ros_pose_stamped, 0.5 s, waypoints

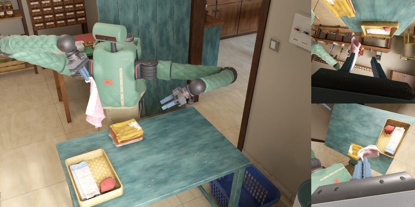R 603 -62 522, 0 39 -92, 86 -46 -20, 4. L 627 338 370, 11 -87 -47, 99 12 0, 48. Base. Camera 2047 321 1282, -84 -2 -54, -1 100 -1
right_pose: {position: {x: 0.6031, y: -0.0618, z: 0.5220}, orientation: {x: -0.849, y: -0.488, z: -0.100, w: 0.175}}
right_gripper: {position: 0.0040}
left_pose: {position: {x: 0.6268, y: 0.3379, z: 0.3702}, orientation: {x: 0.568, y: 0.643, z: -0.340, w: 0.386}}
left_gripper: {position: 0.0480}
base: {forward: 0.0000, left: 0.0000, turn_left: 0.000}

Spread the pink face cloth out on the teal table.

right_pose: {position: {x: 0.6179, y: 0.0205, z: 0.5744}, orientation: {x: -0.910, y: -0.343, z: -0.054, w: 0.226}}
right_gripper: {position: 0.0000}
left_pose: {position: {x: 0.6269, y: 0.3380, z: 0.3705}, orientation: {x: 0.568, y: 0.643, z: -0.340, w: 0.386}}
